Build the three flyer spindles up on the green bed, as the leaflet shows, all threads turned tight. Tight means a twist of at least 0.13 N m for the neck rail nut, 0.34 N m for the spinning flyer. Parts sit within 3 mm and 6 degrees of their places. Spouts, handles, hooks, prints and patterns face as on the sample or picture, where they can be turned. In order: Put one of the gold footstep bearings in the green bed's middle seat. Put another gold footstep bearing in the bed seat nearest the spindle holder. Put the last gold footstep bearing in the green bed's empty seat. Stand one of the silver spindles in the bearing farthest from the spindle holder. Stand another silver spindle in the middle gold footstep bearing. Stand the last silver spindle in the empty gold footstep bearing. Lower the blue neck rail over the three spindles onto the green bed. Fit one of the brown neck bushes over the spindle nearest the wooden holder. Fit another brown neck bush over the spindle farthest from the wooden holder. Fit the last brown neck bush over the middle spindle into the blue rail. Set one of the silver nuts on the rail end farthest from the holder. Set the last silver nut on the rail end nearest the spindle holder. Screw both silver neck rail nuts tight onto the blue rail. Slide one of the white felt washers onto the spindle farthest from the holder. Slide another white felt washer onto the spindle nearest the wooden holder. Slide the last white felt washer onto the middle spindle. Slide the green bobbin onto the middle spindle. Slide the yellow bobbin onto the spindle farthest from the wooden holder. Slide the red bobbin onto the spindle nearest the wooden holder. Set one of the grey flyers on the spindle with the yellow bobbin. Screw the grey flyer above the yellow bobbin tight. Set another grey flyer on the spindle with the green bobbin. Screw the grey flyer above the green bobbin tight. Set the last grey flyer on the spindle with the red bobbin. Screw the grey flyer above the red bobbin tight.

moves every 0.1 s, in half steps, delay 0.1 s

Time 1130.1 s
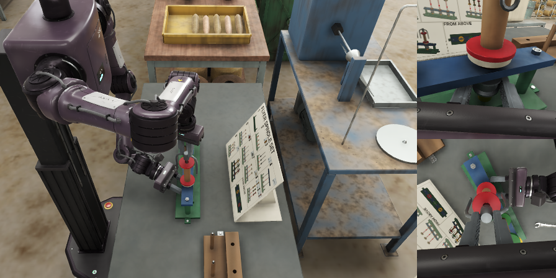C546 R487718438500600500411500546020e475622371 L490769437589525462461500408038e419703518

R497498503500610500500
R498500501500600500500e501510502
R498498501500560500500
R498498501500520500500
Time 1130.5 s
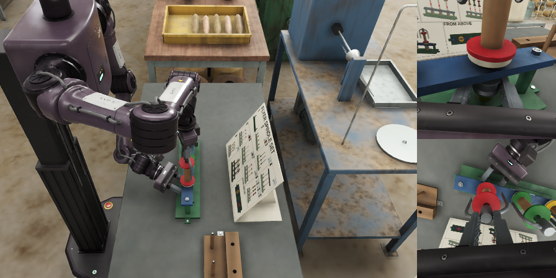C546 R487718438500600500477500597020e476622371 L490769437589524462461500408038e419703518

hold
hold
R498498501500500500510
hold
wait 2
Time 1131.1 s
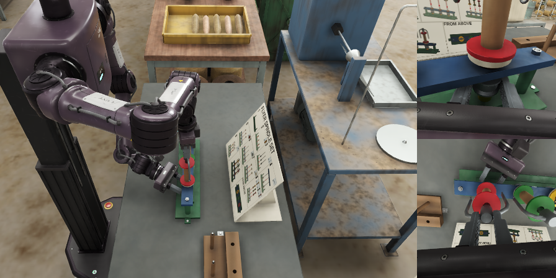C546 R487718438500600500481500598025e476622371 L490769437589525462461500408038e419703518

hold
hold
R498500501500490500500
R498498501500450500500
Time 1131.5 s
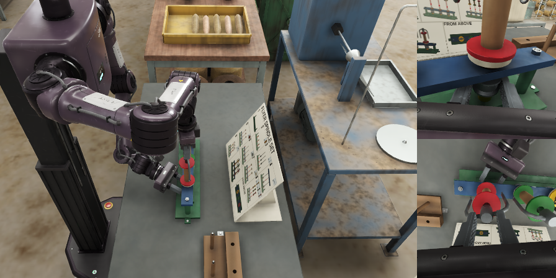C546 R487718438500600500480500598030e475622370 L490769437589525462461500408038e419703518

R498496501500412500500
R497496503500398500500e502480509
R497496503501396498500
R498498501501398498500
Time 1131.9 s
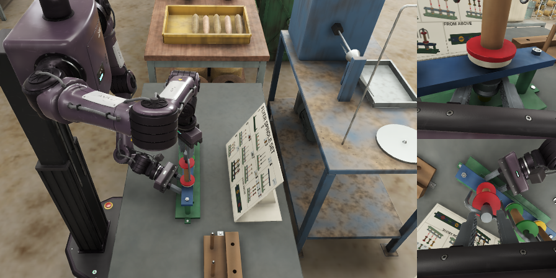C546 R487718438500600500425500567030e476620371 L490769437589525462461500408038e419703518

R498498501500398500500e501480511
R498498501500398500500
R498498501500398500500
R498500501500398500500e501480513
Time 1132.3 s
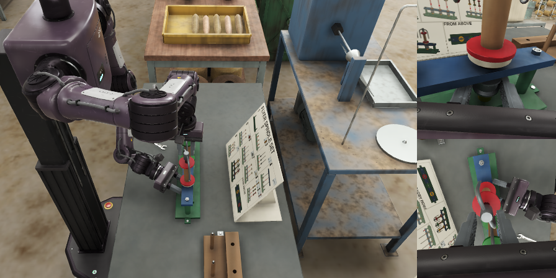C546 R487717438499600500401499486030e476615373 L490769437589525462461500408038e419703518

R498500501501398498500
R498498501501400498500
R498498501500400500500e500478515
R498498501500398500500
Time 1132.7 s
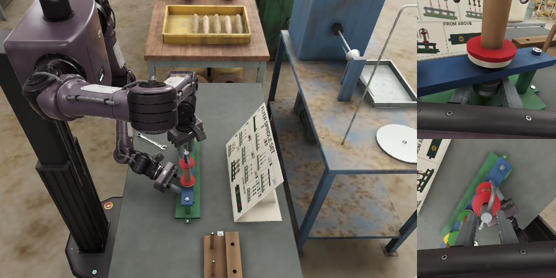C546 R487718438499600500439500421030e475610376 L490769437589525462461500408038e420704518

R498498501500398500500
R498498501500398500500
R498498501501398498500e498474516
R498498501501398498500
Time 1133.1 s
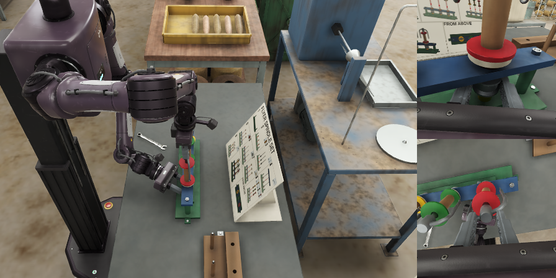C546 R487717438500600500512500401030e475605378 L490769437589525462461500408038e419703518

R498498501500400500500
R498500501500398500500e501498504
R499498502500398500500
R498498501500398500500e499498502
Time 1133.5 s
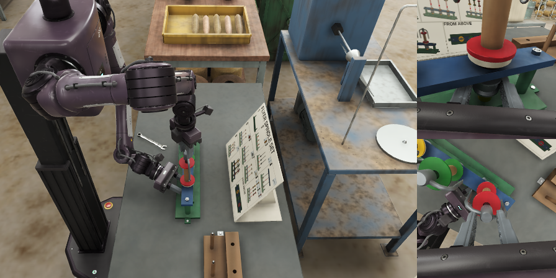C546 R487718438500600500571500430030e475603380 L490769437589525462461500408038e419703518

R498498501500398500500e501506496
R496500501500398500500
R498498501500398500500e501502496
R498498501500398500500
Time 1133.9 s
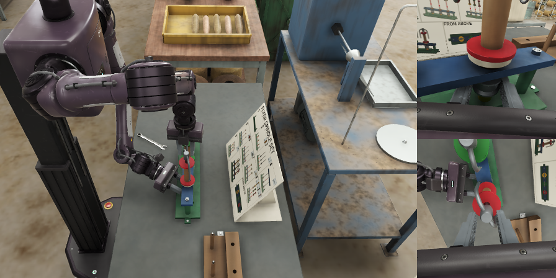C546 R487717438500600500600500509030e475603380 L490769437589525462461500408038e419703518

R498500501500400500500e500496500
R498500501500396500500e501502496
R498502501500404500500
R499502502500442500500
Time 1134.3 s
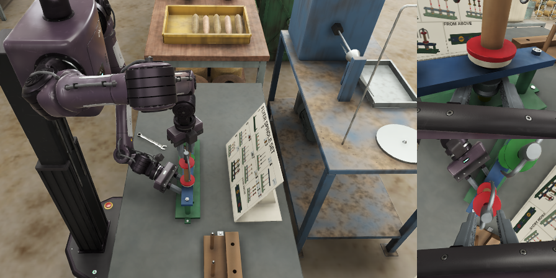C546 R487718438500600500572500569030e475603380 L490769437589525462461500408038e419703518

R499498502500480500500
R498498501
R496498501500500500470
hold
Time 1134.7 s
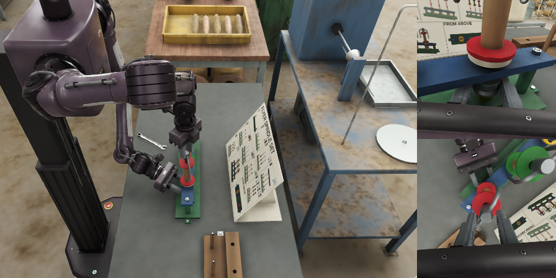C546 R487718438500600500559500581030e475602381 L490769437589525462461500408038e419703518

hold
hold
hold
hold
R498500501500510500500
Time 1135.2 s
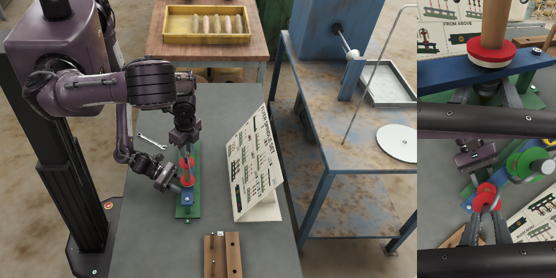C546 R487718438500600500559500581020e475602381 L490769437589525462461500408038e419703518

R498500501500548500500
R498500501500586500500
R498500501500600500500
R498500501500602500500
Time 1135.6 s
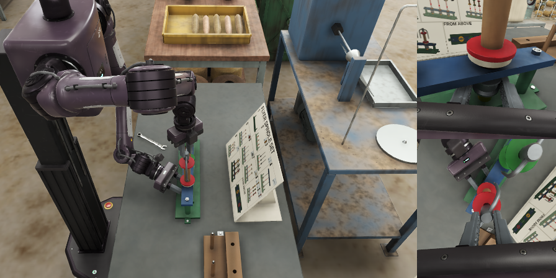C546 R487718438500600500588500547020e475606378 L490769437589525462461499408038e419703518

R498500501498602499500
R498500501498602499500e503518495
R498500501500602500500
R498500501500604500500
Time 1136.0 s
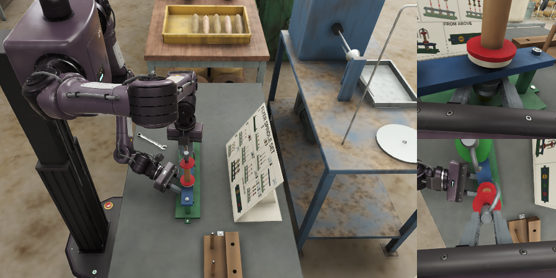C546 R487718438500600500596500473020e476611375 L490769437589524462461500408038e419703518

R498500501500604500500
R498500501498602499500e503518497
R498500501498602499500
R498500501498602499500
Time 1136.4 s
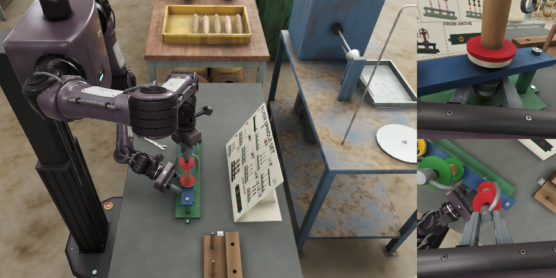C546 R487718438500600500549500413020e476616373 L490769437589524462461499408038e419703518

R498500499498602499500
R498500499498602499500e501514496
R498500499498604499500
R498500501498604499500
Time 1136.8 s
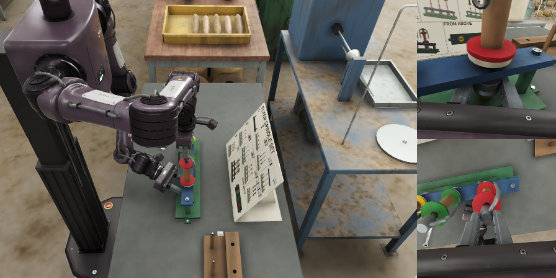C546 R487718438500600501474501404020e475620371 L490769437589525462461500408038e420704519

R498500501498602499500
R498500501498602501500e503506503
R498500501499602502500e502490507
R496500501499602502500
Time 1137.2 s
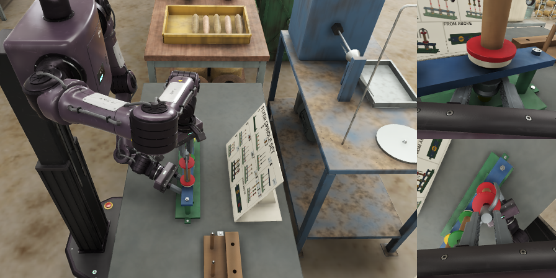C546 R487718438500600500413500450020e476621371 L490769437589525462461499408038e419703518

R496500501500602500500
R498500501499602502500e501498504
R498500501499604502500e502488509
R497500503500604500500
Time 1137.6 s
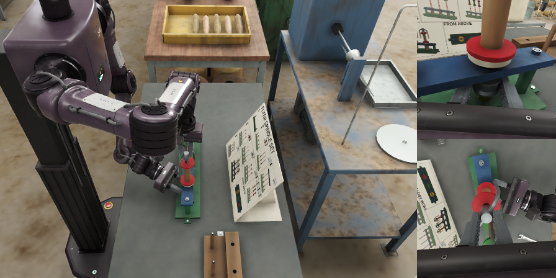C546 R487718438500600501403500525020e475621371 L490769437589525462461500408038e420704519

R497500503500602500500e501506502
R498500501500602500500e501492502
R498500501500602500500
R498500501500592500500
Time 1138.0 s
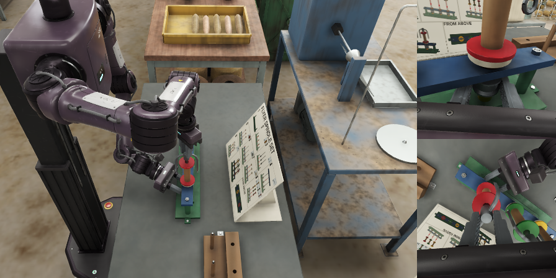C546 R487718438500600500449500586020e476622371 L490769437589525462461500408038e419703518

R498500501500556500500e500504500
hold
R498500501500502500500
hold
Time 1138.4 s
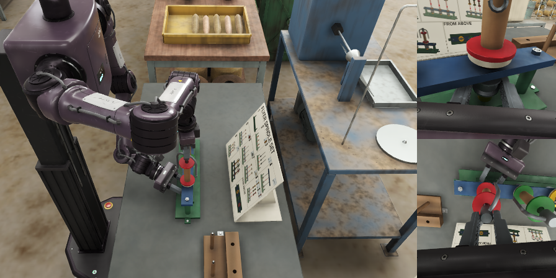C546 R487718438500600500481500598020e475622371 L490769437589525462461500408038e420704519

R498500501500500500510
hold
hold
hold
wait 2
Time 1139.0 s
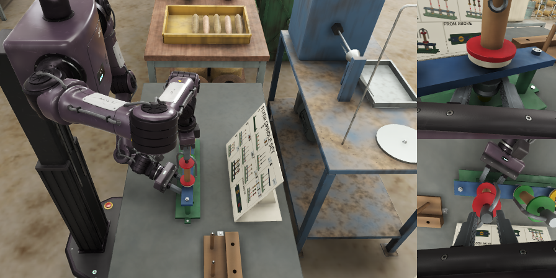C546 R487718438500600500481500598030e475622371 L490769437589525462461500408038e420704519

R498498501500488500500
R498496501500450500500
R498494501500412500500
R498496501500396500500
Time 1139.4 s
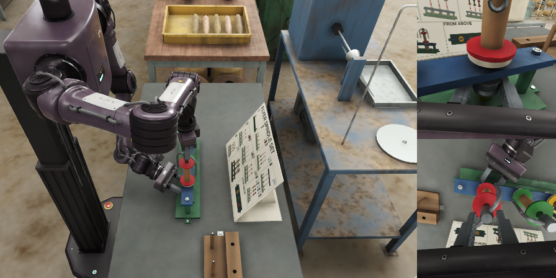C546 R487718438500600501457499590030e475621371 L490769437589525462461500408038e420704518

R498498501500392500500e502480509
R497500503500392500500
R497498503501392498500e501478511
R498498501501394498500
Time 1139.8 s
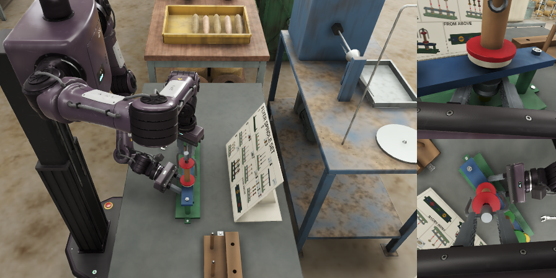C546 R487718438499600500405499530030e476617373 L490769437589525462461500408038e419703518

R498498499500394500500
R498498501500392500500e501478513
R499498502500392500500
R499498502501394498500
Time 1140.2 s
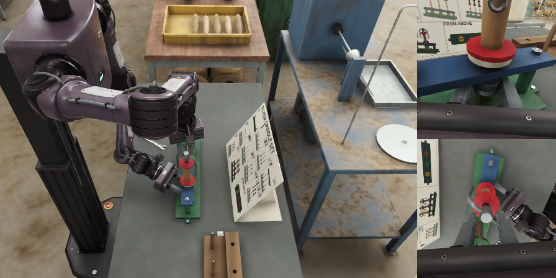C546 R487718438499600500412500452030e476612375 L490769437589525462461500408038e419703518

R498500501501394498500e499476512
R498498501500394500500
R498498501500394500500
R498500501500392500500e500478516
